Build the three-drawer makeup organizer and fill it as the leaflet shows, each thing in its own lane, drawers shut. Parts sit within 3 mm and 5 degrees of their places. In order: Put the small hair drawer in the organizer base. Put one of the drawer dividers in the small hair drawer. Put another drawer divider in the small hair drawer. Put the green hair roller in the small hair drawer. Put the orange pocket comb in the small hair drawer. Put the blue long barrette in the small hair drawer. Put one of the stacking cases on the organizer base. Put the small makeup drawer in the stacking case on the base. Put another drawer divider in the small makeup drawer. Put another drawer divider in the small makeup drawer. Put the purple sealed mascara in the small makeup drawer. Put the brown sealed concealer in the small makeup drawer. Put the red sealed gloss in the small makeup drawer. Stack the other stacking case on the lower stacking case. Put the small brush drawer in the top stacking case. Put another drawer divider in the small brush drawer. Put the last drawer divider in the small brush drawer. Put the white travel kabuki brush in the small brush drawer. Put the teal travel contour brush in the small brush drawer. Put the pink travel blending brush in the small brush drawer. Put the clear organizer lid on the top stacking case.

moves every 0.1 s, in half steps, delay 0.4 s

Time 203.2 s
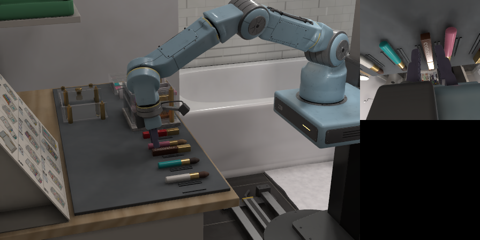C523 R473653571512599504473499596023e536573601

hold
R500500500500500500489
hold
hold
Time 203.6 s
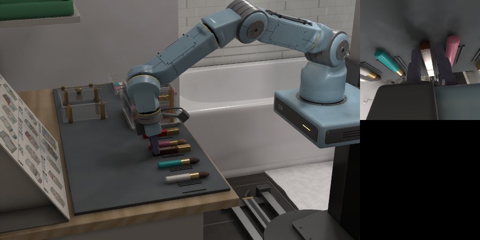C523 R473658572512599504473499596023e535575600

hold
hold
R500500500500500500495
hold
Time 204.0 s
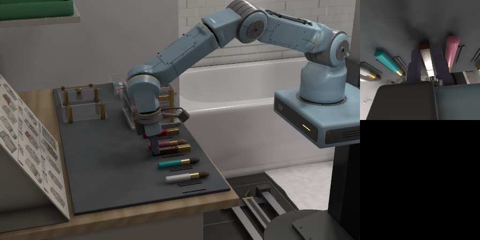C523 R473658572512599504473499596016e535575600

hold
hold
hold
hold
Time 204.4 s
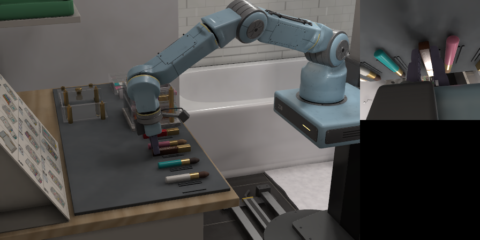C523 R473658572512599504473499596016e535575600

hold
hold
hold
hold
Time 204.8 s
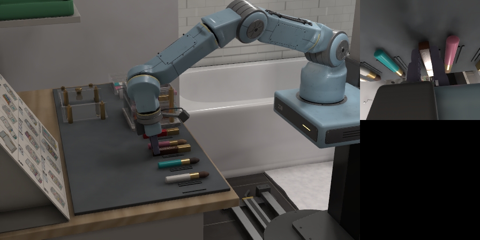C523 R473658572512599504473499596016e535575601

hold
R500478500
R498454502
R497428515
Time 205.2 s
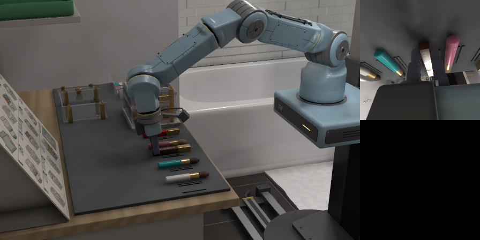C523 R473658572512599504473499596016e535575601

R492416530498500502500
R487414548499500506500
R484420562500500508500
R480430573498498509500e516442538
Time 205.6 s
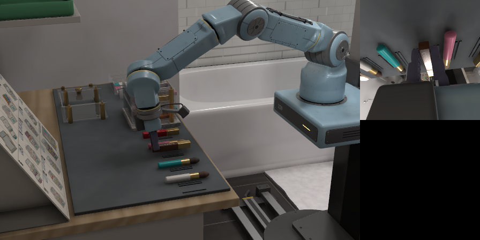C523 R473653572512599504473499596016e536572601

R480438580498498509500
R479446586498500511500
R476452593496500511500
R476458593496500511500
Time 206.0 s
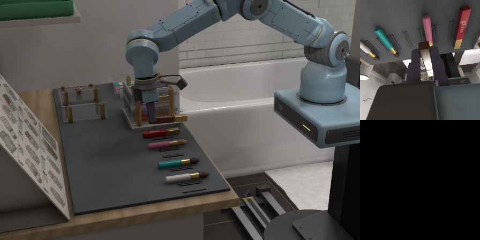C523 R471635582508600503473499596016e539559608

R474464593498500511500
R475470597499498513500
R474476599497498513500
R474482599496500511500
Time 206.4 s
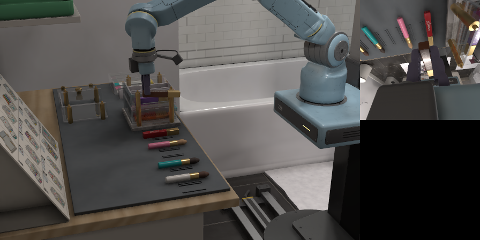C523 R466622601500600501472499596016e541548618

R474492601496500511500
R475506595497500513500
R479520586498500511500
R487530554499500506500
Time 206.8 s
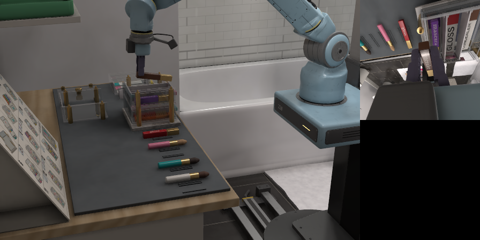C523 R460616622491600498471499596016e542541630

R494532528499500504500e489508506
R498520509
hold
hold
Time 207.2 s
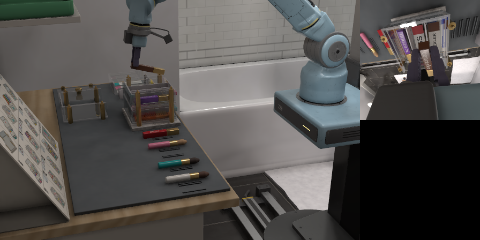C523 R455617643483598496471499596016e540539641

hold
hold
hold
hold
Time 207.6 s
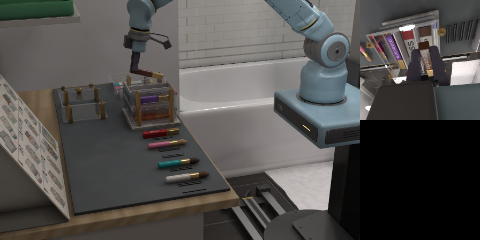C523 R454621646481598496471499596016e538540642

hold
hold
hold
hold
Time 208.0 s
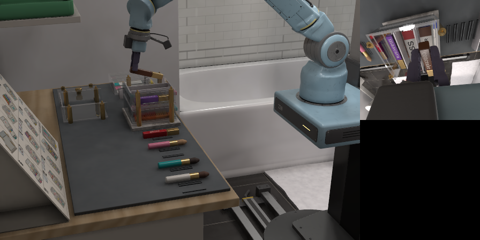C523 R454621646481598496471499596016e538540642

hold
hold
hold
hold
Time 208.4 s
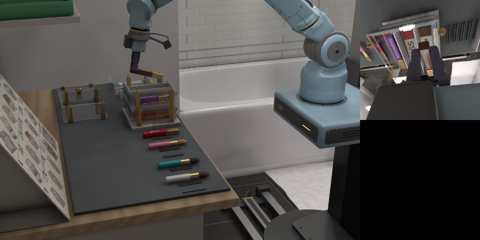C523 R454621646481598496471499596016e538540642

hold
hold
hold
hold
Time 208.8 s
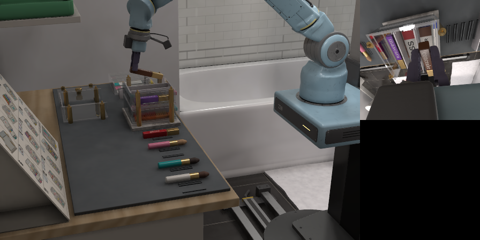C523 R454621646481598496471499596016e538540642

hold
hold
hold
R500516500500500498500
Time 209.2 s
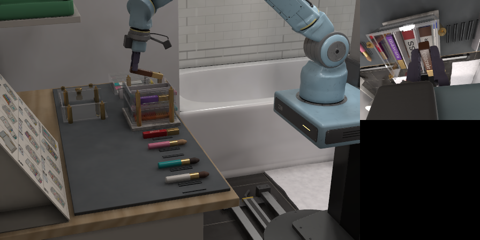C523 R454621646481598496471499596016e538540642

R500534500
R500544500502500498500
R502540500
R500530498
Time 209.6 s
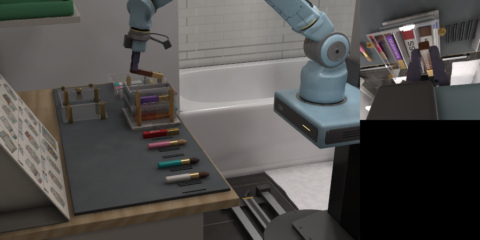C523 R454621646481598496471499596016e538540642

R500518500
R500508502
R500502502500500500510
R500500500500500500504
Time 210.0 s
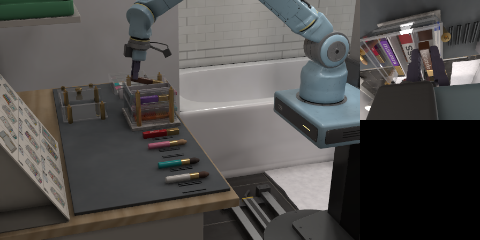C523 R454629646483598496471499596016e535543641

hold
hold
hold
hold
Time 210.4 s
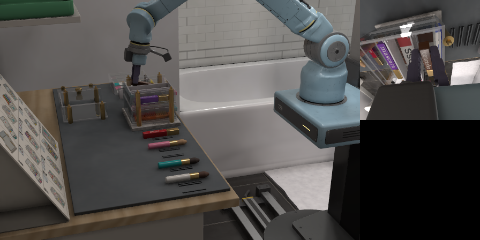C523 R454632646483598496471499596016e534544641

hold
hold
hold
hold
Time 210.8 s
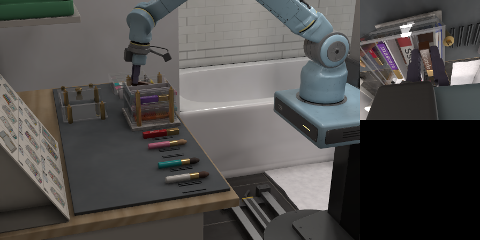C523 R454632646483598496471499596018e534544641

hold
hold
hold
hold
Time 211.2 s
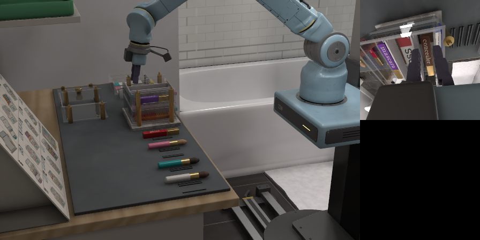C523 R454632646483598496471499596020e534544641

hold
hold
hold
hold
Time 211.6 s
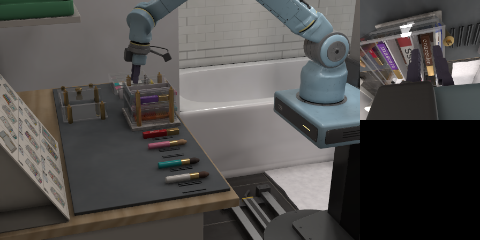C523 R454632646483598496471499596020e534544641

hold
hold
hold
hold
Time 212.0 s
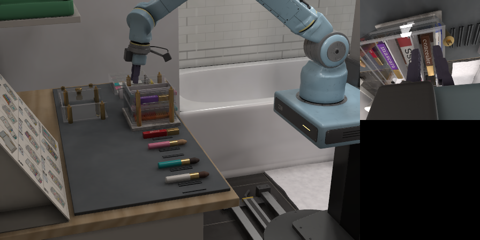C523 R454632646483598496471499596020e534544641

hold
hold
hold
hold
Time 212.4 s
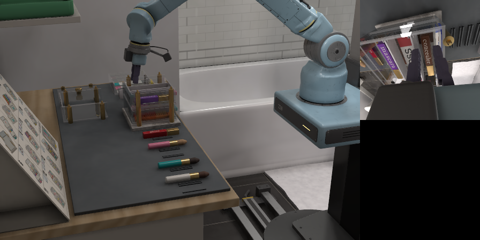C523 R454632646483598496471499596020e534544641

hold
hold
hold
hold
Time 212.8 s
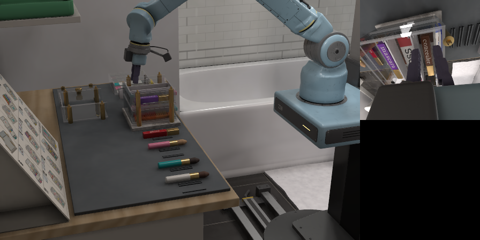C523 R454632646483598496471499596020e534544641

hold
hold
hold
hold
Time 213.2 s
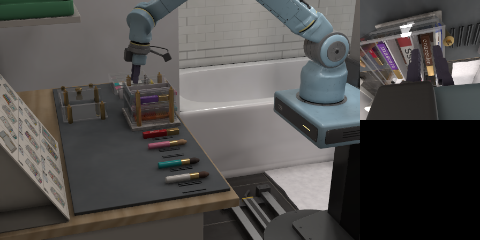C523 R454632646483598496471499596020e534544641

hold
hold
hold
R500480500
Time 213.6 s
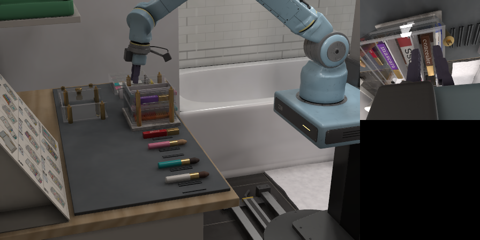C523 R454632646483598496471499596020e534544641

R502460498498504500500
R502456491498518502500
R503466483500534502500
R503476475500550500500
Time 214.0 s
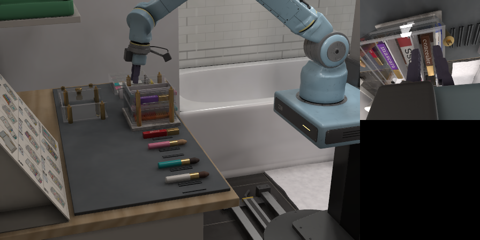C523 R454632646483598496471499596020e534544641

R505484474498560500500
R505490474498564502500
R505492473500564502503
R505492473500564502500
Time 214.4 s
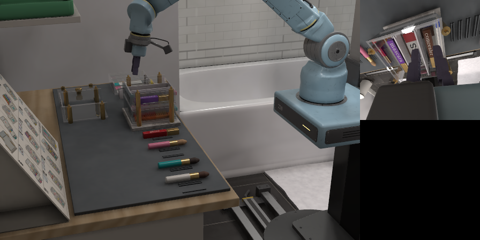C523 R455623644481598498484499599020e538541638

R503494475501564504500
R505496474501564504500
R505498473500562502500
R505500474500564502500e501536447
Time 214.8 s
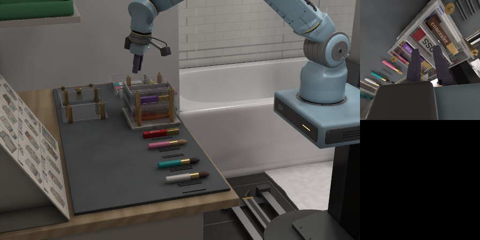C523 R456620638480598506531501595020e541542627

R505500474502564502500
R506500472502564502500
R507502474502564502500
R507504476502564502500
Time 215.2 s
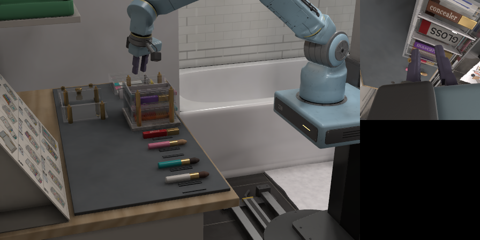C523 R457619633482597515571502570023e543547616

R507506474502564502500
R507508474502564502500
R507508474502564500500
R506510472504566499500
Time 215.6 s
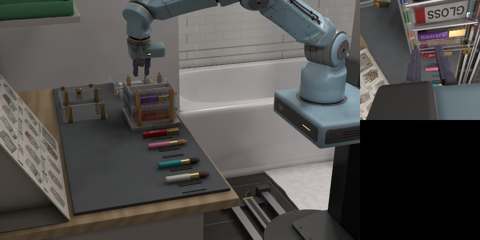C523 R458619627490597523596504528023e543556606

R507512474504564499500
R506516472502564500500
R506518472502564500500
R508524472504562497500
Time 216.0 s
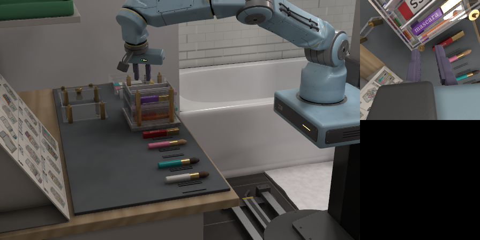C523 R460620620501597526598505480023e540564602

R508530470504564497500
R506542472502564498500
R507556474502562498500e485554495
R506576478502546500500
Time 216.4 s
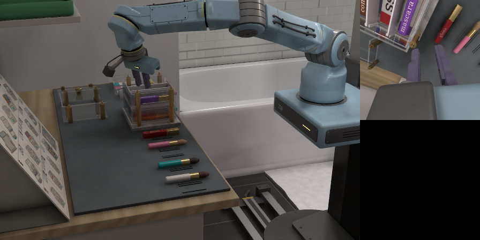C523 R461623614513596525577506436023e535573601

R503584485502528500500
R503570493
R500548500500504500500
R500522500
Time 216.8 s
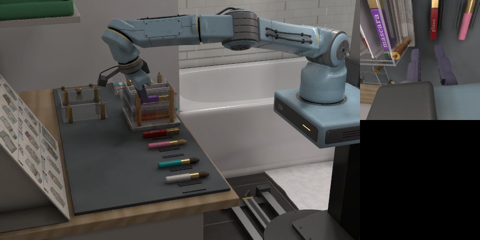C523 R463633608525595517538506408023e531583601

hold
hold
hold
hold
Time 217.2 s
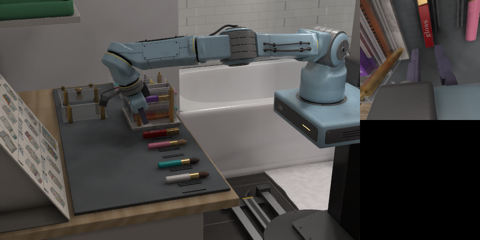C523 R463647606528595514526507404023e530593598

hold
hold
hold
hold
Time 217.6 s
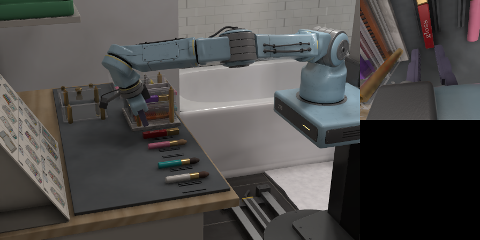C523 R463648606527595514526507404023e530594598

hold
hold
hold
hold
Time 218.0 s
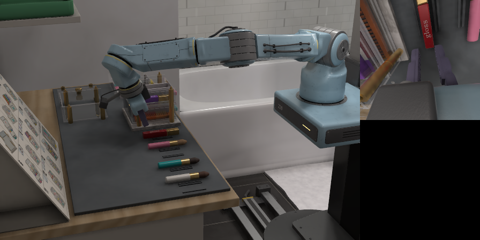C523 R463648606527595514526507404023e530594598

hold
R502512500500498500500
R504526497
R505536497
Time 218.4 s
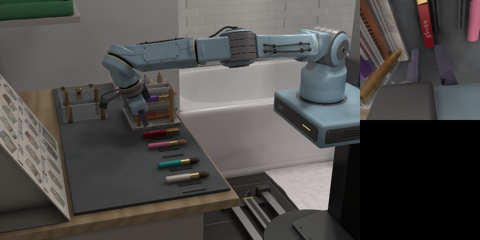C523 R463648606527595514526507404023e530594598

R504534499
R502528498
R499518496
R502508498
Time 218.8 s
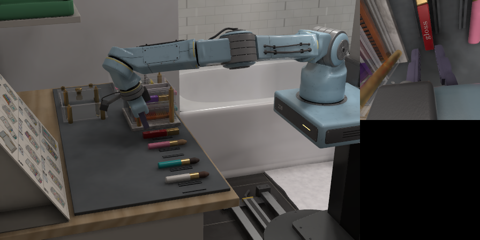C523 R464651606527595514527507404023e530595598

hold
R500500498
R500500498500498500489
R500500500
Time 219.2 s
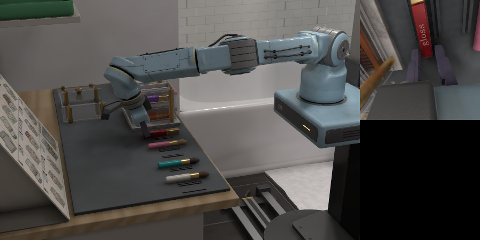C523 R464657605527595514527507404023e531599597

hold
hold
hold
R500500500500502500495
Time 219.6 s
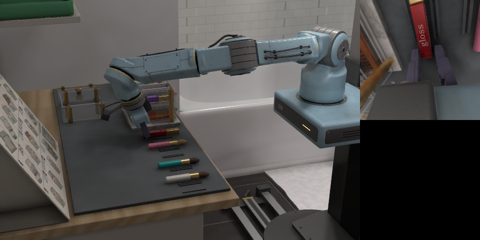C523 R464657605527595514528507404019e531599597

hold
hold
hold
hold
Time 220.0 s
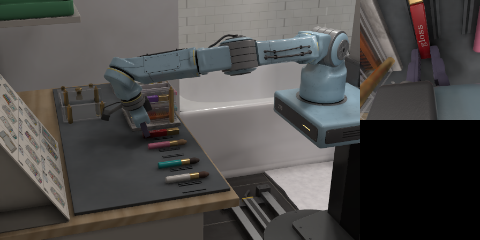C523 R464657605527595515528507404016e531599597

hold
hold
hold
hold
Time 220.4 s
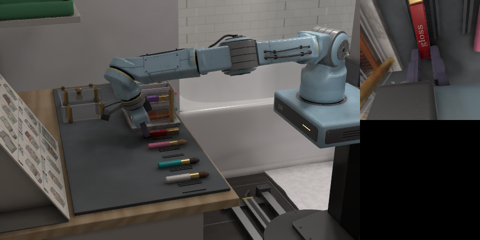C523 R464657605527595514527507404016e531599597

hold
hold
hold
R500478500
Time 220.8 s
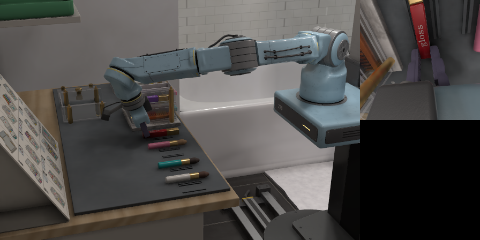C523 R464657605527595514527507404016e531599597

R500450500
R500420500
R500402502
R500394512498498500500
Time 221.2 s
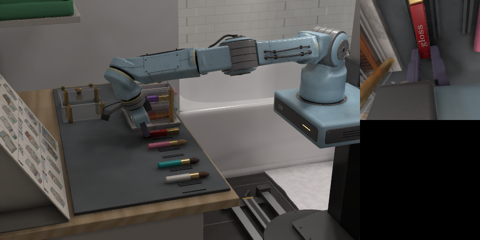C523 R464657605527595514527507404016e531599597

R503394526496500503500e511436514
R506408548495500507500
R506426568494500511500
R496448589493502516500
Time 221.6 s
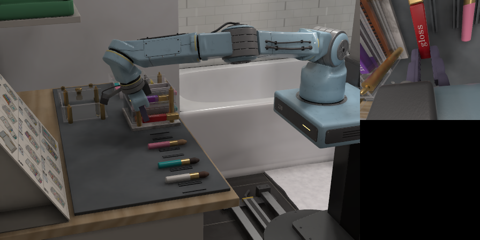C523 R464642605527595514527507404016e531589598

R483472597491502518500
R467498595490502519500
R457512587489502517500
R460520563492500512500
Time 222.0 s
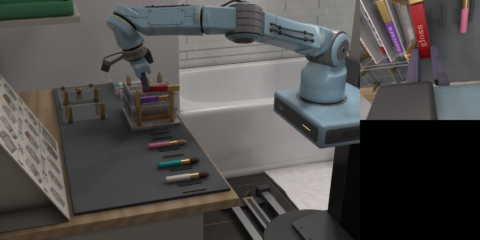C523 R465622615522597510527504404016e535575601

R473520536496500509500
R486514513
hold
hold
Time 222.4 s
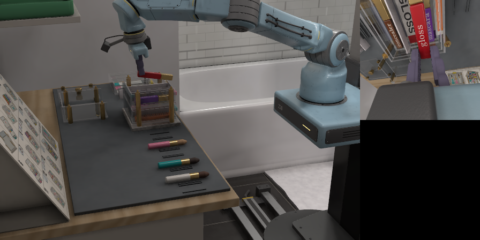C523 R459619635509600503525500403016e531570608

hold
hold
hold
hold
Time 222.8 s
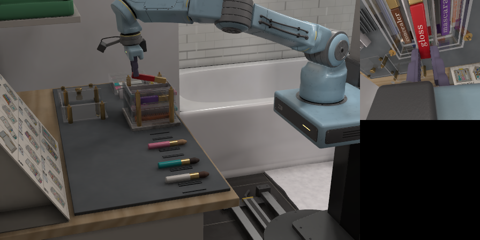C523 R455623640505600501525499403016e529572611

hold
hold
hold
hold
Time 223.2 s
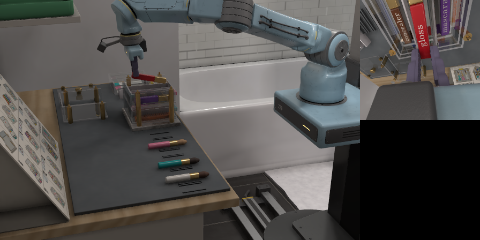C523 R455622640505600501525499403016e529572611

hold
hold
hold
hold
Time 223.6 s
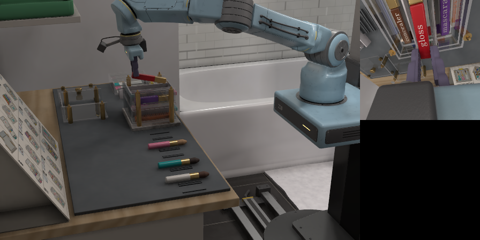C523 R455622640505600501525499403016e529572611

hold
hold
hold
hold
